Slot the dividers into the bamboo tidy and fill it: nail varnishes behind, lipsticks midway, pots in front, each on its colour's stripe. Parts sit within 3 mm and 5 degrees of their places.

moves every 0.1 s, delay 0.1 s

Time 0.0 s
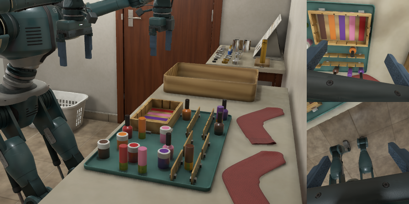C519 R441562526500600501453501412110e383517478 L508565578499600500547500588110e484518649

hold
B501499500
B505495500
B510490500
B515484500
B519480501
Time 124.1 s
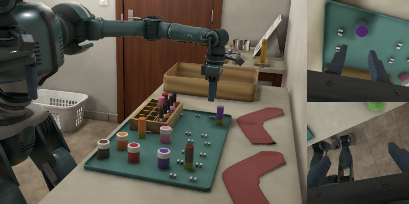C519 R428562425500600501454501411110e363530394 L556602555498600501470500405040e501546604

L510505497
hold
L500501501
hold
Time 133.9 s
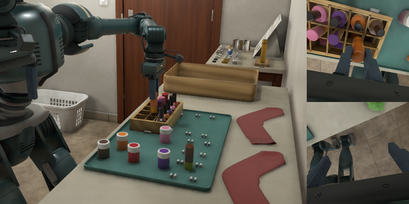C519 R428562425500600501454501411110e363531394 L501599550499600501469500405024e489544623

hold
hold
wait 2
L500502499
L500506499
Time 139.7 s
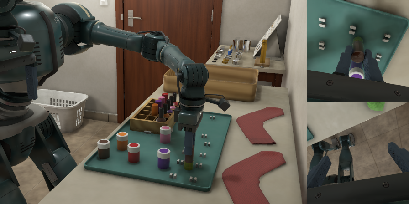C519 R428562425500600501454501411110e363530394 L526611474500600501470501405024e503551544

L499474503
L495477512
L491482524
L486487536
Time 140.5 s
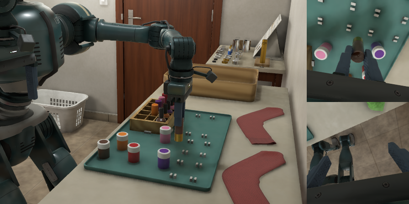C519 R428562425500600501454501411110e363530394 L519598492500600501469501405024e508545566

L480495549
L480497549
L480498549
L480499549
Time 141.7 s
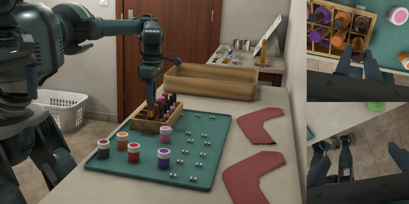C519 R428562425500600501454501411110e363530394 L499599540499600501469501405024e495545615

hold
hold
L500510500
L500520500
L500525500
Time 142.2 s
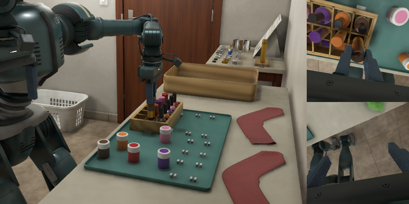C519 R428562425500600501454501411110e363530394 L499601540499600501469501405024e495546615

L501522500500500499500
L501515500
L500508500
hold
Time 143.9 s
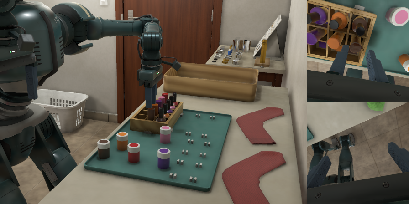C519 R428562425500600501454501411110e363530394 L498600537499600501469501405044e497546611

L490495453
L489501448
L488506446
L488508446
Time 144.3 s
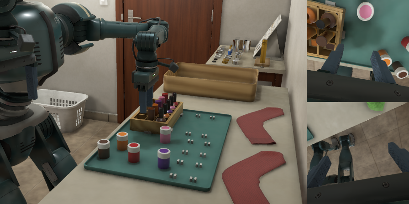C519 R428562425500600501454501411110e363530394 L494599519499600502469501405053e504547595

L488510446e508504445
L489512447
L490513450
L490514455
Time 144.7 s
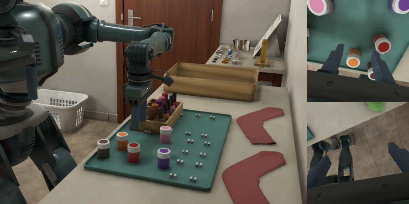C519 R428562425500600501454501411110e363530394 L490604497499600502469502405053e508549571

L493514468
L496512481
L499507492
hold
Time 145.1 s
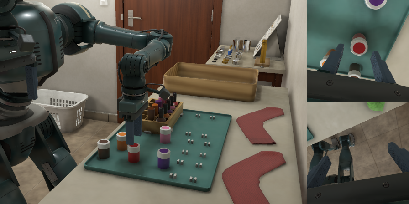C519 R428562425500600501454501411110e363530394 L487609484499600502469501405053e506552556

hold
hold
hold
L500511500500499500500
L500521500500499500477
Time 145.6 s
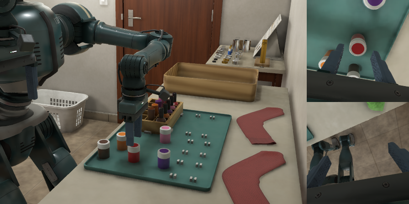C519 R428562425500600501454501411110e363530394 L487611484500600501469501405053e506553557

L499519500
L500508500
L500502500
hold
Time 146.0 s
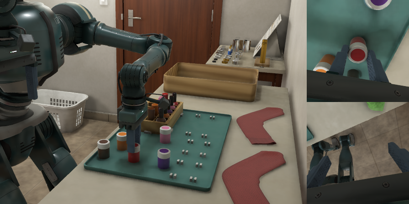C519 R428562425500600501454501411110e363530394 L487616484499600501470501405036e506556556

hold
L500494500
L500486500
L500477501
L500472504
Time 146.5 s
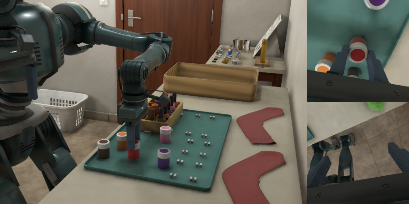C519 R428562425500600501454501411110e363530394 L487612484499600501470501405035e506554557

L503472515
L505477529
L507481542
L507483549
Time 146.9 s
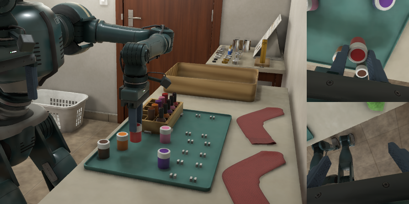C519 R428562425500600501454501411110e363530394 L488601493500600501470501405035e507549563

L508484552
L509486552
L509489553
L508490553e486490556
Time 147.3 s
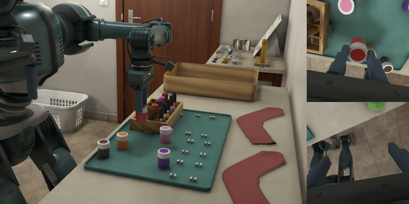C519 R428562425500600501454501411110e363530394 L492595514500600501470501405035e507546584

L508491553
L509491553
L509492553
L509495554501501500500
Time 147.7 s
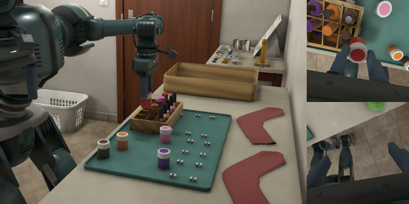C519 R428562425500600501454501411110e363531394 L496591539499600501470500405035e496543614

L509496554
L509497554e458494545
L509499553
L508502553
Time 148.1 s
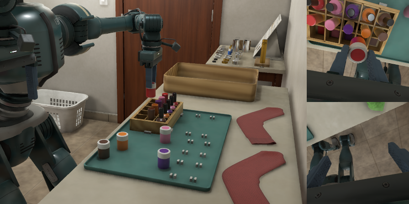C519 R428562425500600501454501411110e363531394 L499590559499600501469500405035e483542628

L508507553
L509511551
L507519540
L505525527
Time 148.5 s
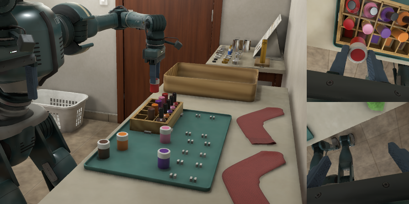C519 R428562425500600501454501411110e363530394 L502595581498600501469500405035e461540643

L502524512
L501519504
L500511500
hold
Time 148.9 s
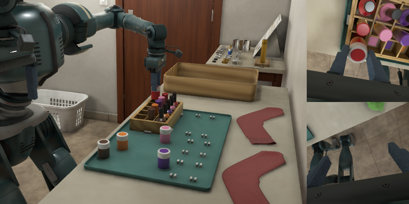C519 R428562425500600501454501411110e363530394 L503603585498600501469500405035e459540644

hold
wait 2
L500509500
L500519500
L500524500
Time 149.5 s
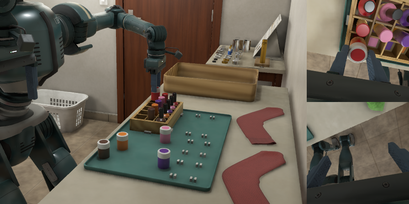C519 R428562425500600501454501411110e363530394 L503605585499600501469500405035e459540644

L501523500500500499500
L500516500
L500507500
L500502500
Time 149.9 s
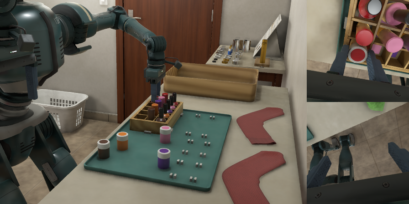C519 R428562425500600501454501411110e363530394 L503613585499600501469501405035e460540643

hold
hold
hold
L500500500500500500510
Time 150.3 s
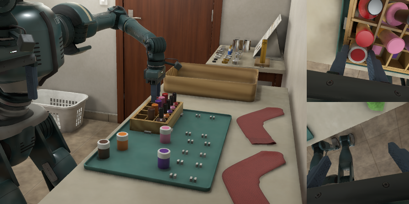C519 R428562425500600501454501411110e363530394 L503613585499600501469501405035e461540643

L500500500500500500508
hold
hold
hold
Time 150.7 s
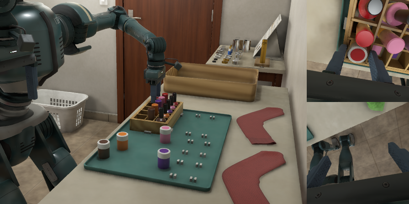C519 R428562425500600501454501411110e363530394 L503613585499600501469501405043e461540643

hold
L500492500
L500484499500500500509
L500474497
L500469491500502500500
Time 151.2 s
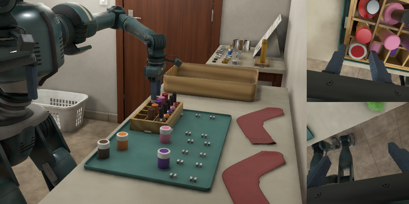C519 R428562425500600501454501411110e363530394 L503607584499600501469501405052e460539643

L503471476500504500500
L505478460500507501500
L506486449500509501500
L506491446500509501500
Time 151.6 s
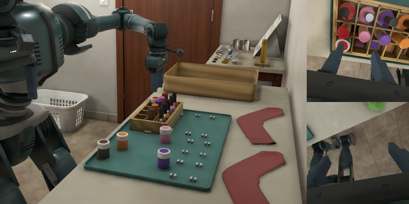C519 R428562425500600501454501411110e363530394 L505598570499600501460501408052e472542637

L506496445500509500500e548505463
L506500444500510500500e546502457
L506503444499510500500
L506506445499509500500
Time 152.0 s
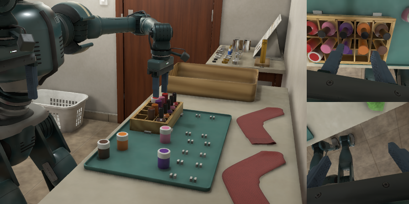C519 R428562425500600501454501411110e363530394 L507597550499600502449501414052e488543624

L506508445500509500500
L506512446500509500500
L506517449499509500500
L505521456499508500500
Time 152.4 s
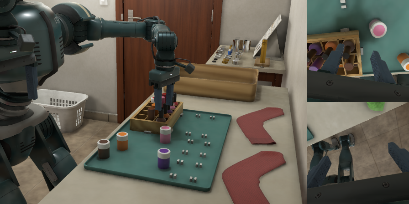C519 R428562424500600501454501411110e363530394 L510602524499600502437500422052e503548599

L503521471500505499500
L502518486500503499500
L501510496
L500503499499500500500
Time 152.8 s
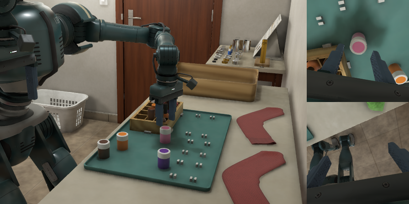C519 R428562425500600501454501411110e363530394 L511609516499600502433501426052e505551590

hold
hold
hold
L500512500
L500521500500500500477e500504498
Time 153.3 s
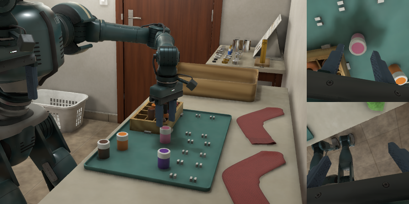C519 R428562425500600501454501411110e363530394 L511609516499600501433500425052e505552591

L500519500e500503499
L501508500e500501499
Le500501499
hold
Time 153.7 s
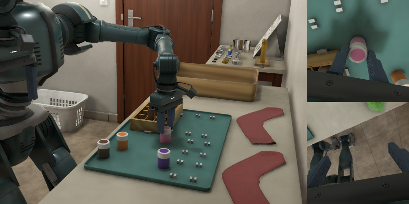C519 R428562425500600501454501411110e363530394 L511615516499600501433500425035e505552590

hold
hold
L500494500
L500484500
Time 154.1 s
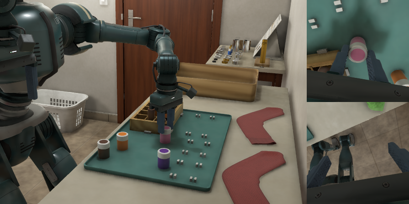C519 R428562425500600501454501411110e363531394 L511615516499600501433500425035e505552590

L500468500
L499457503
L497455512500502501500
L495459524500505501500
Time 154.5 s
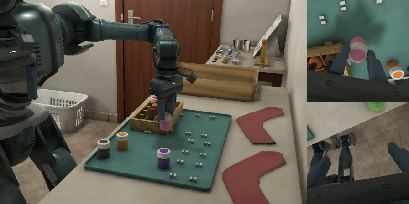C519 R428562424500600501454501411110e363531394 L510599518499600501433500426035e505546593

L493469537500507500500
L491478547500509500500
L490486552501510500500
L490491554501510500500
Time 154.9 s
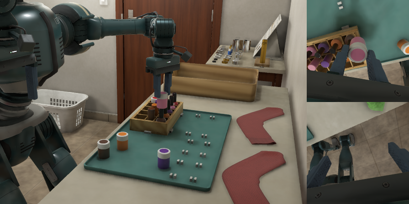C519 R428562425500600501454501411110e363531394 L507589536499600501424500435035e498542610

L490497555501510500500
L489500555500510501500
L489503554500510501500
L490506553501510500500
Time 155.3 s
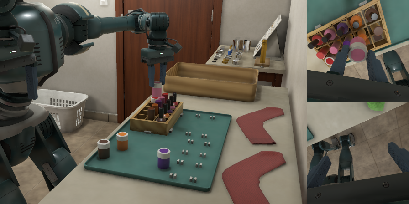C519 R428562425500600501454501411110e363531394 L503588559499600500416499446035e482542630

L492509546501508500500
L494512536500506500500
L496520521500504500500
L498527508
